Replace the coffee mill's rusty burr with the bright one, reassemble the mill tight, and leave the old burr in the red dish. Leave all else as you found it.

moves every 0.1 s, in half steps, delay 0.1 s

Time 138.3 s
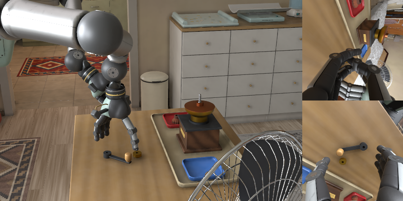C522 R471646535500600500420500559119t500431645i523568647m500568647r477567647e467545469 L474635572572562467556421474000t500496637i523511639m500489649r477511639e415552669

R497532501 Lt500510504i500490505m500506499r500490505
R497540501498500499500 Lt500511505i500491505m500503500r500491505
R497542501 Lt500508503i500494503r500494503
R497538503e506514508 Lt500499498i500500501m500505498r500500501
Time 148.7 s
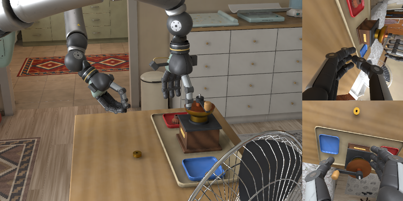C522 R519617545501600498455503589091t500443645i523551646m500552647r477552647e474519492 L474635572572562467556421474000t500508643i523498646m500491648r477498646e415553669

R449540489499434502500t500507500i500488500m500488500r500488500 Lt500476487i500512494m500515493r500512494
R451540490501434503500t500509500i500488500m500488500r500488500e501530479 Lt500471481i500516491m500519490r500516491
R450540492501434503500t500510500i500488500m500488500r500488500e502534482 Lt500480487i500508495m500516492r500509495
R450540492500436500500t500510500i500494500m500490500r500490500e502540482 Lt500491493i500499500m500514493r500500501
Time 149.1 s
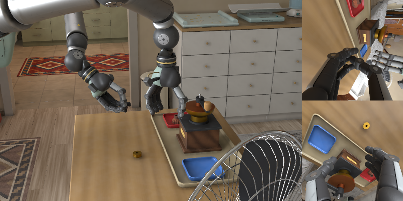C522 R509626542501600498417502556070t500450645i523538646m500538647r477538647e473522486 L474635572572562467556421474000t500499639i523507641m500491648r477507641e415553669

R448542491500434500500t500510500i500495500m500495500r500495500e501540484 Lt500499498i500493504m500512495r500493504
R450540492499434502500t500510500i500496500m500496500r500496500 Lt500505501i500491505m500508497r500490505
R453540490499436502500t500511500m500498500e499534483 Lt500510504i500490505m500505499r500490505
R450540492499434502500t500501500i500499500e499538483 Lt500510504i500492504m500503500r500491504
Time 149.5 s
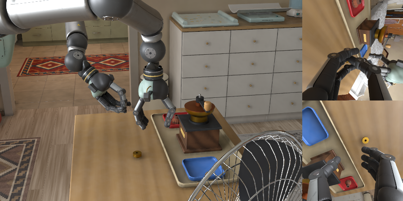C522 R499635540501600499401501510051t500461645i523530646m500530647r477530647e472528481 L474635572571562467556421474000t500499638i523505642m500489649r477505642e415553669

R451538490499436502500t500505499i500497499m500496499r500496499e498540482
R454536491502440501500t500502500i500499500m500499500r500499500e496534486 Lt500499498i500499500m500504499r500500499
R462532494502452501500t500505500e498524493 Lt500483491i500508496m500512495r500509496
R472522497500466500500t500504499i500499500m500499500r500499500e501514498 Lt500472482i500515492m500518490r500515492
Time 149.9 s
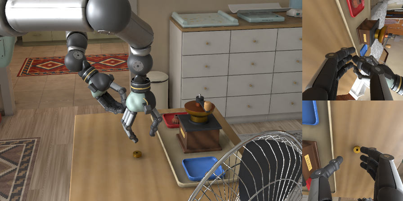C522 R489644538500600500407500463042t500466645i523527646m500526646r477527646e471535476 L474635572572562467556421474000t500508642i523498646m500492648r477497646e415553669

R482512498500480500500t500501500i500501500m500501500r500501500e501512503 Lt500472481i500515492m500519489r500514492
R491504501500492500500t500502500e501510503 Lt500482489i500506497m500517492r500506497
Lt500492495i500497502m500515494r500497502
Lt500499499i500492505m500513496r500492505
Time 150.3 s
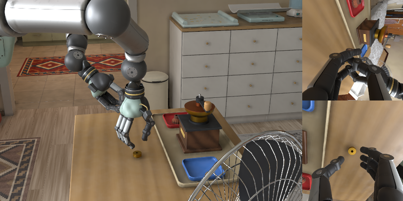C522 R486647537500600500415500447040t500469645i523528646m500527646r477527647e471537476 L474635572572562467556421474000t500495637i523512639m500489649r477511638e415553669

R497498501500500500500 Lt500504501i500490505m500509497r500491505
Lt500511504i500490505m500505499r500490505
Lt500511504i500491504m500503499r500491504
Lm500502500
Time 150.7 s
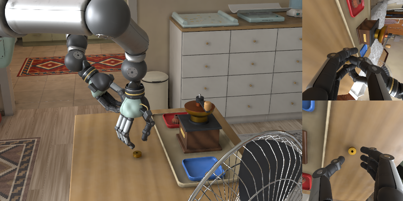C522 R486647537500600500415500447040t500470645i523528646m500528646r477528647e471537476 L474635572572562467556421474000t500502640i523502644m500490649r477502644e415553669

Lt500498497i500500499m500505498r500500499
R496504501 Lt500481489i500509495m500513494r500509495
R496514501 Lt500470481i500516492m500519490r500516492
R496528501e504532506 Lt500473482i500514493m500519490r500514493
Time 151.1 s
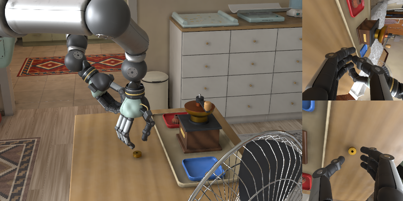C522 R486647537500600500415500447039t500470645i523528646m500528646r477528647e471537476 L474635572572562467556421474000t500505641i523500645m500493648r477500644e415553669

R497542501e506542506 Lt500483488i500506497m500517492r500506497
R496546501 Lt500493495i500497502m500515494r500497502
R497538501 Lt500499498i500492504m500512495r500492504
R496524501 Lt500504501i500490505m500509497r500490505
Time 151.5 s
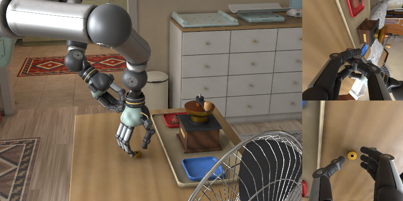C522 R486655537500600500415500447039t500470645i523528646m500528646r477528647e471543477 L474635572572562467556421474000t500496637i523511639m500489649r477511639e415553669

R496510501 Lt500510503i500490505m500505499r500490505
Lt500510504i500491504m500503500r500491504
Lt500508503r500494503
Rt500502500i500498500m500498500r500497500 Lt500499498i500499500m500504498r500499500
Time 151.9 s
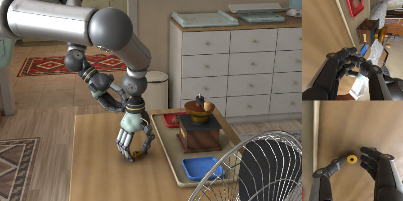C522 R486658537500600500415500447039t500470645i523528646m500528646r477528647e472545477 L474635572572562467556421474000t500505642i523499645m500491649r477499645e415553669

Rt500505500i500495500m500495500r500495500 Lt500483491i500508496m500512495r500508496
Ri500496500 Lt500472482i500515492m500518491r500515492
Rt500505500i500496500m500495500r500495500 Lt500473481i500515492m500519490r500515492
Rt500504500i500496500m500495500r500495500 Lt500482488i500506497m500516492r500506497
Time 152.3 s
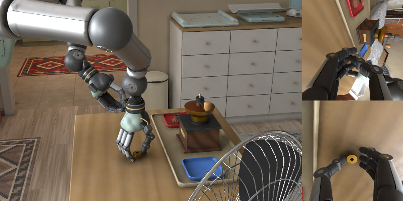C522 R486658537500600500415500447033t500474645i523525646m500524646r477524647e472545477 L474635572572562467556421474000t500501639i523504643m500492648r477504643e415553669

Rt500504500 Lt500492495i500498502m500515494r500498502
Ri500496500 Lt500499499i500492505m500512496r500492505
Rt500503499i500499500 Lt500504501i500491505m500509497r500491505
Rt500506498i500498499m500497499r500497499 Lt500510504i500490505m500505499r500490505
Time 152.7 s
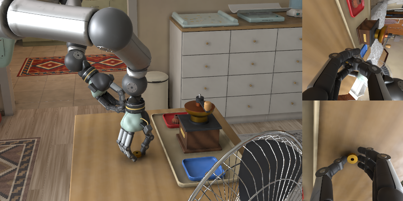C522 R486658537500600500415500447025t500478645i523521646m500520646r477520647e472545477 L474635572572562467556421474000t500497638i523508641m500489649r477508641e415553669

Lt500511505i500491504m500503500r500491504
Rm500496499 Lt500508503
Ri500499500 Lt500500498i500499500m500504498r500499500
Rm500495499r500499500 Lt500483490i500508496m500512495r500508496
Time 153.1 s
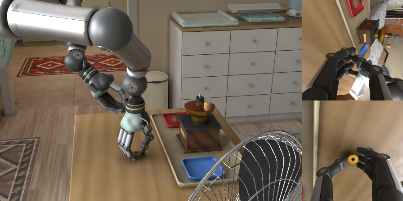C522 R486658537500600500415500447023t500480644i523519645m500520647r477517646e472545477 L474635572572562467556421474000t500508643i523498646m500491649r477498646e415553669

Lt500471481i500515491m500519490r500515491
Lt500472481i500515492m500519490r500515492
L500500500t500482488i500506497m500516492r500506497
L511500499t500492494i500498502m500515493r500498502
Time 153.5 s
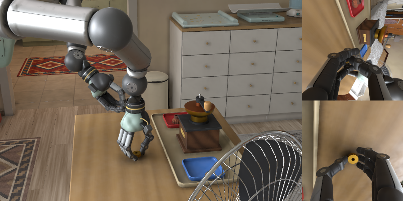C522 R486658537500600500415500447022t500480644i523518645m500520647r477516646e472545477 L474635572572562467556421474000t500497638i523509640m500490648r477509640e415553669

R497496501 L528500499t500499498i500492504m500512495r500492504
R497486501 L550500496501502498500t500505501i500491505m500509497r500491505
R499472502500496500500m500494498 L570498492t500509504i500490505m500505499r500490505
R503458505500492500500 L585498491500502500500t500511505i500491504m500503500r500491504
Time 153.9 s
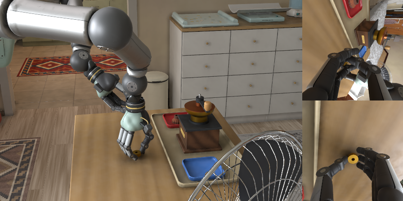C522 R486657537500600500415500447022t500480644i523518645m500520647r477516646e472544477 L481635572572561467555421474000t500499638i523505642m500489649r477505642e416553667

R512446508500482500500 L592498491e528500448
R525434513497466501500 L594496489500502500500t500499498i500499500m500505498r500499500
R539428517497452501500 L590496490t500483490i500508496m500512494r500508496
R547420522500442500500 L589498492500502500500t500471481i500515492m500519490r500515492
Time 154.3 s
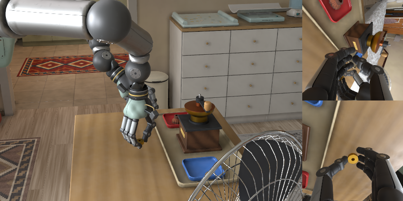C522 R489646538500600500424500435022t500480644i523518645m500520647r477516646e471539477 L501634569571561466555421473000t500508643i523497646m500492648r477497646e421552659

R549418523500438500500e508456528 L578498493t500472481i500515492m500519490r500515492
R549420523500438500500e508454532 L557500494t500482488i500506497m500517492r500506497
R551418524500436500500 L535506495t500492494i500498502m500515494r500498502
R553418524500436500500 L517512499t500499498i500492505m500512496r500492505
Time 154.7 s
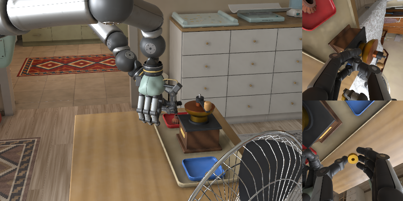C522 R501629543500600500461500408022t500480644i523518645m500520647r477516646e472529481 L519634567571562465555421472000t500496637i523512638m500489648r477512638e424554649

R553426524498436499500 L504518501t500504501i500490505m500509498r500490505
R556436527498436499500 L500520500t500509504i500490505m500505500r500490505
R564448530500436500500 L497524501500502500500t500510504i500491504m500502500r500491504
R573462529500438500500 L499528502m500499500
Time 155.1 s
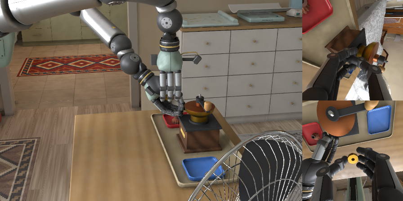C522 R514612548500600500509500400022t500480644i523518645m500520647r477516646e473519490 L522636567571561465555421472000t500503641i523502644m500492648r477502644e425556646

R579474529500438500500 L500530500t500503500i500498501m500498500r500498501
R575488529500442500500 Lt500502500
R566498524500452500500 Lt500502500
R547500518500466500500 Lm500494501
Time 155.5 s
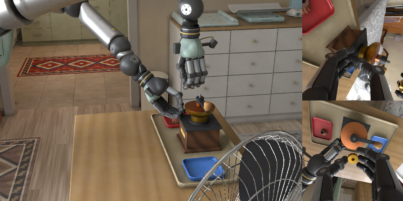C522 R530606555500600500552500414022t500480644i523518645m500520647r477516646e476516506 L522637567571561464554421472000t500507641i523497646m500497647r477497646e425557646

R524502510500480500500 Lm500493502
R508502503 Lt500502501m500492502
R499502497501498498500
hold
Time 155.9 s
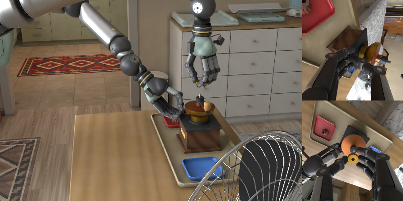C522 R537605558499600500566500425022t500480644i523518645m500520647r477516646e476516516 L522638567570561464555421472000t500509640i523497646m500498647r477497646e425557646

hold
hold
hold
hold
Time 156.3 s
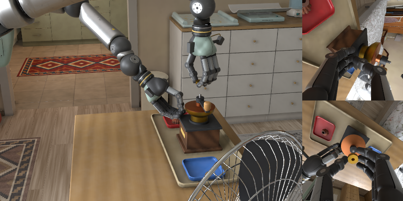C522 R537605558500600500566500425022t500480644i523518645m500520647r477516646e476516515 L522638567570561464555421472000t500509640i523497646m500499646r477497646e425557646

R498516499
R501530498
R501538498
R498536499
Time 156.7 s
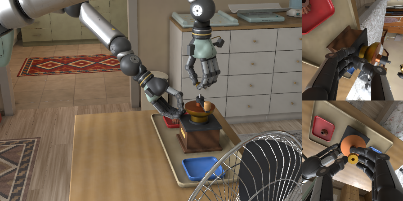C522 R538608557500600500566500425022t500480644i523518645m500520647r477516646e477518515 L522638567570561464555421472000t500509640i523497646m500499646r477497646e425557645

R496528499
R498518499
R498512499 L502522501
R496506499
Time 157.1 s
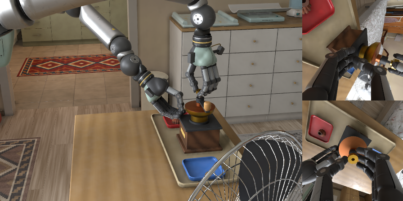C522 R538614558500600500566500425022t500480644i523518645m500520647r477516646e478521515 L522638567570561464555421472000t500509640i523497646m500499646r477497646e425557645

Rt500503500m500494498
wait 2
Ri500499500m500493498r500499500
R498504499t500504499
R501504498
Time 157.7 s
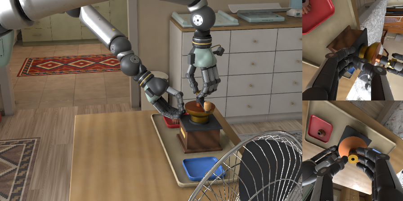C522 R538614557500600500566500425022t500480645i523518645m500520646r477516646e478521515 L522638567570561464555421472000t500509640i523497646m500499646r477497646e425557646

Rr500499500
hold
Rt500505499
hold
R498506499500514500500
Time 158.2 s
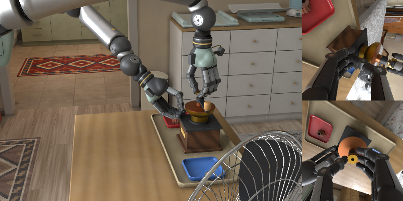C522 R538614557500600500566500425022t500479645i523517645m500519646r477515646e478521515 L522638567571561464554421472000t500509640i523497646m500499646r477497646e425557645

R498508499500540500500
R498508499500568500500
R498508499499592502500
R497508497499606502500
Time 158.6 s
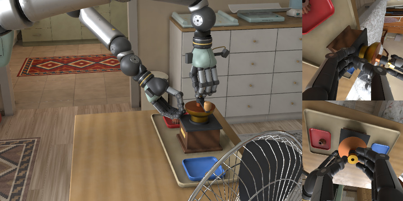C522 R538615557500600500535500406022t500480645i523517645m500519646r477515646e478523515 L522638567571561464554421472000t500509640i523497646m500499646r477497646e425557645

R497508497500610500500e506522521
R497508497500608500500e504516520
R497508497500610500500e503512522 Lm500491502
R497508497500610500500e504516520
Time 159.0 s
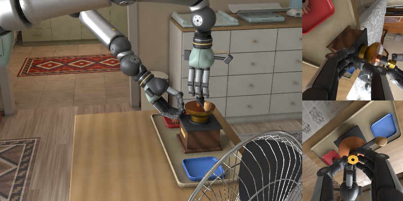C522 R538615557500600500456500410022t500480645i523517645m500519646r477515646e479525515 L522638567571561464554421472000t500509640i523497646m500499646r477497646e425557645

R497506497500608500500e505518523
R497508497499610502500e502514524
R497506497500608500500e504516525
R497506497500610500500e504516520
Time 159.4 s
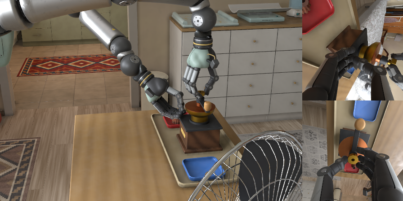C522 R539615557500600500405500470022t500480645i523517645m500520646r477515646e479525515 L522638567571561464554421472000t500509640i523497646m500499646r477497646e425557645

R497508497500610500500e503514522
R497506497500610500500e502512520
R495506496500608500500e504514520
R495506496500610500500e504514520
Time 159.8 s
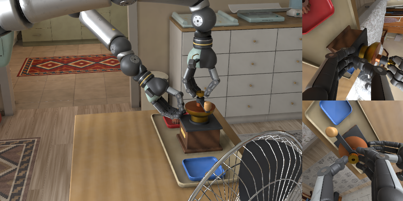C522 R538615557500600500413500550022t500481645i523517645m500520646r477515646e479525514 L522638567571561464554421472000t500509640i523497646m500499646r477497646e425557645

R494508498500608500500
R496506499500606500500e504516520
R496506499500608500500e502508524
R496506499500608500500e503512522
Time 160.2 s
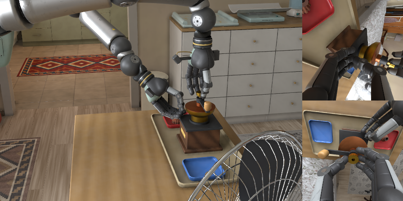C522 R538615557500600500476500597022t500481645i523517645m500521646r477515646e479526514 L522638567571561464554421472000t500509640i523497646m500498646r477497646e425557645

R496506499500608500500e503514522
R496506499500608500500e503514522
R496506499500606500500e504516520
R496506499500608500500e503514522
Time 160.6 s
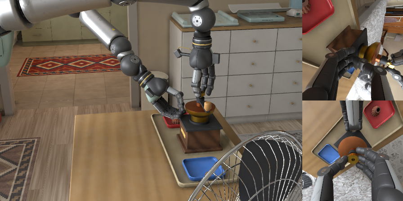C522 R538615557500600500555500584022t500481645i523517645m500520646r477515646e479525514 L522638567571561464554421472000t500510640i523497646m500499646r477497646e425557645

R496506499500610500500e503514522
R498506499500610500500e503516522
R498508499500608500500
R496506499500596500500
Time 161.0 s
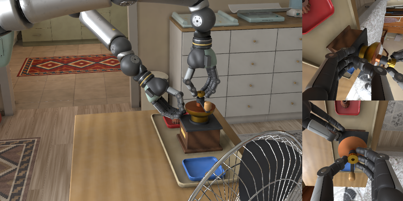C522 R538615557500600500598500517022t500480645i523517645m500520646r477515646e479525514 L522638566571561464554421472000t500510640i523497646m500499646r477497646e425557645

R496506499500580500500e505524523
R496508499499552502500t500502499m500497499
R497506497500524500500t500500501m500499500
R497506497500492500500t500499500i500501500m500501500r500501500
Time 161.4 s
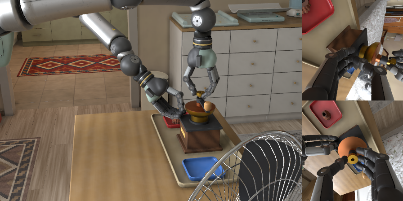C522 R538615557500600500594500467022t500479645i523517645m500519646r477515646e479528514 L522638566571561464554421472000t500510640i523497646m500499646r477497646e425557645

R497506497500460500500
R496504499500430500500t500499499i500502500m500502500r500502500
R496502499499406502500i500502500m500502500r500502500
R496502501499394502500t500495499i500506500m500505500r500506500e498490531
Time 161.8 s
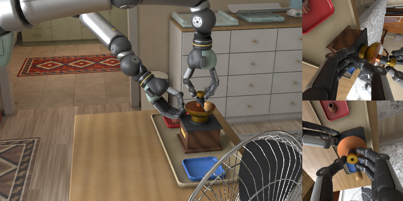C522 R538615557500600500600500503026t500477645i523519645m500521646r477516646e479527513 L522638566571561464554421472000t500510640i523497646m500499646r477497646e425557645

R497502501500392500500t500494500i500507501m500506500r500508501
R497500501500390500500t500495500i500505501r500508501
R496502499500390500500i500503501m500502500
R496504499500390500500t500499500
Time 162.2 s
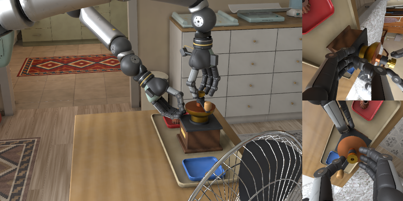C522 R538615557500600500565500576036t500473645i523525646m500527646r477524646e478522515 L522638566571561464554421472000t500510640i523497646m500499646r477497646e425557645

R496504499499392502500e502510524
R496504501499390502500r500501500e504518520
R496504501500390500500
R496504499500390500500e504518518 Lt500500502
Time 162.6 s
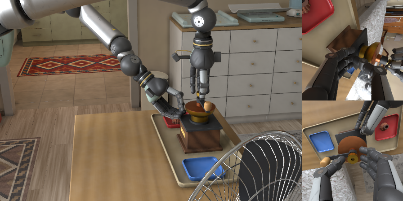C522 R538615557500600500488500599037t500472645i523525646m500527646r477525647e477520516 L522638566571561464554421472000t500510640i523497646m500499645r477497646e425557645

R498502499498392499500e506524521
R496504499498392499500
R496502501499390502500e503514522 Lt500500501
R498502499499392502500e505520523
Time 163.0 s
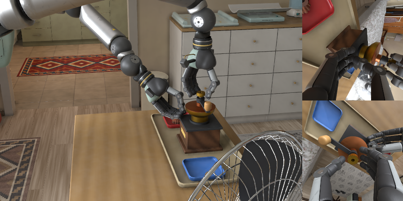C522 R538615557500600500419501558037t500472645i523525646m500527646r477526647e477520515 L522638566571561464554421472000t500510641i523497646m500498646r477497646e425557645

R498504499500392500500e506520521
R496504499500390500500
R496502499500392500500e504516518
R496502501498390499500e506522519
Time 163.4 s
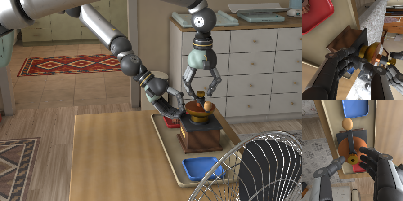C522 R538615557500600500402500480037t500472645i523525646m500527646r477526647e477520516 L522638566571561464554421472000t500510641i523497646m500498646r477497646e425557645

R496504499498390499500e506520521
R496504499499390502500e503516522
R496502501499388502500e504518520
R496502501500390500500e505518516
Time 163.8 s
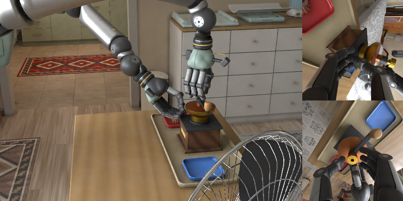C522 R538615557500600500449500414037t500472645i523525646m500527646r477526647e477520516 L522638566571561464554421472000t500510641i523497646m500499646r477497646e425557645

R496504499500392500500e504516518
R496504499499392502500e503514522
R498502499500390500500
R498502499500402500500t500504500i500497500m500497500r500497500
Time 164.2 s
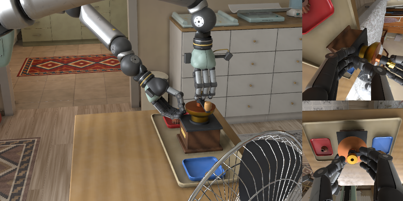C522 R538615557500600500529500404037t500472645i523525646m500527646r477526647e477520516 L522638566571561464554421472000t500510641i523497646m500499646r477497646e425557645

R498502499500420500500t500505500i500495500m500495500r500495500
R496502501500446500500t500505500 Lm500491502
R496502501500476500500t500505500i500496500m500496500r500495500
Rt500501500i500499500m500499500r500499500
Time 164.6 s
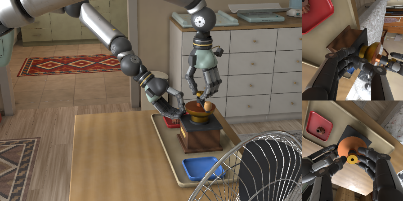C522 R538615557500600500573500432028t500476645i523521646m500522646r477521647e476517517 L522638566571561464554421472000t500510641i523497646m500499645r477497646e425557645

Rt500504499i500498500m500498500r500498500
Rt500505498i500498499r500498499
Rt500503499i500499500m500499500r500499500
Ri500499500m500499500r500499500
R499504497
hold
R497504497t500503500
Rt500504499i500499500m500499500
Rt500505499m500498500r500499500
Rm500498499
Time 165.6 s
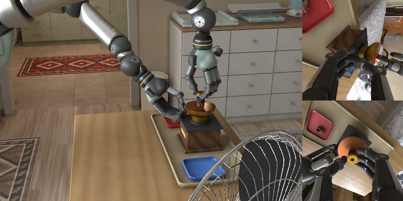C522 R538615557500600500573500432025t500478645i523518646m500521647r477518646e476516517 L522638566571561464554421472000t500510641i523497646m500499645r477497646e425557645

Rt500507498i500498499m500497499r500498499
Rt500508498r500498499
R499504497498506499500t500509497i500497499m500496499r500497499
R497504497498528499500
R497502495499554502500
R497502495502582501500m500496499
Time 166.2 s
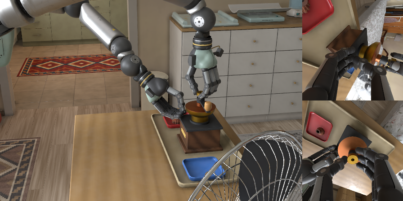C522 R538615557501600499567499426023t500480644i523516645m500520646r477516645e476517517 L522638566571561464554421472000t500510641i523497646m500499645r477497646e425557645

R499502496500602500500m500496499 Lt500500501
R499504496500610500500
R499504497500610500500
R497504495500612500500
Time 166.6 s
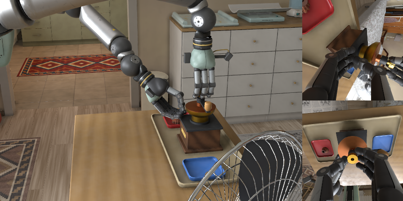C522 R538615557500600500504500400022t500480644i523515645m500519646r477515645e478521515 L522638566571561464554421472000t500510641i523497646m500499645r477497646e425557645

R496504494500614500500
R496504494499614502500e504522520
R496504494499610502500
R496502494498612499500e503516522
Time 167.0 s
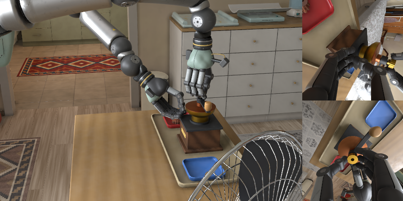C522 R538615557500600500429500429022t500480644i523515645m500519646r477515645e479525514 L522638566571561464554421472000t500511641i523497646m500499645r477497646e425557645

R496504494498612499500m500496499e502512524
R495504496500610500500e502510524
R493504496500610500500
R493504496500614500500t500507498i500499500m500495499r500499500e504514520
